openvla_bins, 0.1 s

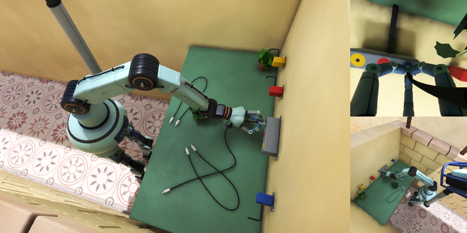R 391 28 947, 96 26 2, 26 -96 13, 8, tips 0 -14 132, 9 4 133, -12 7 132. Base. Camera 1043, -15 -47 -87

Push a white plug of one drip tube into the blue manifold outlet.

125 127 128 130 124 128 19 128 126 129 130 129 128 126 129 128 128 128 128
